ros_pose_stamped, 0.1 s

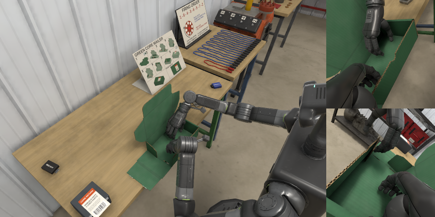R 565 -48 822, 0 12 -99, -1 99 12, 59, tips 18 11 124, 21 85 126, 4 85 125, -12 86 122, -28 88 110. L 454 92 869, -11 6 -99, -87 48 13, 66, tips 15 -6 124, 21 -87 126, 4 -87 125, -12 -88 122, -28 -90 109. Base. Camera 152 605 1796, 43 -56 -71, -79 -61 0
right_pose: {position: {x: 0.5647, y: -0.0477, z: 0.8218}, orientation: {x: -0.006, y: 0.998, z: 0.062, w: 0.002}}
right_gripper: {position: 0.0592}
right_thumb: {thumb_x: 0.0177, thumb_y: 0.0107, thumb_z: 0.1243}
right_index: {index_x: 0.0206, index_y: 0.0848, index_z: 0.1259}
right_middle: {middle_x: 0.0041, middle_y: 0.0851, middle_z: 0.1249}
right_ring: {ring_x: -0.0123, ring_y: 0.0860, ring_z: 0.1218}
right_little: {little_x: -0.0275, little_y: 0.0880, little_z: 0.1096}
left_pose: {position: {x: 0.4543, y: 0.0916, z: 0.8695}, orientation: {x: 0.507, y: -0.860, z: -0.053, w: 0.034}}
left_gripper: {position: 0.0660}
left_thumb: {thumb_x: 0.0152, thumb_y: -0.0061, thumb_z: 0.1241}
left_index: {index_x: 0.0206, index_y: -0.0871, index_z: 0.1256}
left_middle: {middle_x: 0.0042, middle_y: -0.0872, middle_z: 0.1250}
left_ring: {ring_x: -0.0125, ring_y: -0.0881, ring_z: 0.1216}
left_little: {little_x: -0.0279, little_y: -0.0899, little_z: 0.1089}
base: {forward: 0.0000, left: 0.0000, turn_left: 0.000}

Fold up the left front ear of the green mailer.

right_pose: {position: {x: 0.5636, y: -0.0481, z: 0.8042}, orientation: {x: -0.005, y: 1.000, z: 0.015, w: -0.001}}
right_gripper: {position: 0.0622}
right_thumb: {thumb_x: 0.0121, thumb_y: 0.0076, thumb_z: 0.1244}
right_index: {index_x: 0.0210, index_y: 0.0842, index_z: 0.1256}
right_middle: {middle_x: 0.0042, middle_y: 0.0844, middle_z: 0.1251}
right_ring: {ring_x: -0.0122, ring_y: 0.0862, ring_z: 0.1218}
left_pose: {position: {x: 0.4595, y: 0.0921, z: 0.8687}, orientation: {x: 0.505, y: -0.861, z: -0.054, w: 0.035}}
left_gripper: {position: 0.0651}
left_index: {index_x: 0.0209, index_y: -0.0849, index_z: 0.1258}
left_middle: {middle_x: 0.0045, middle_y: -0.0875, middle_z: 0.1250}
left_ring: {ring_x: -0.0125, ring_y: -0.0880, ring_z: 0.1216}
left_little: {little_x: -0.0280, little_y: -0.0900, little_z: 0.1089}
base: {forward: 0.0001, left: 0.0001, turn_left: 0.000}
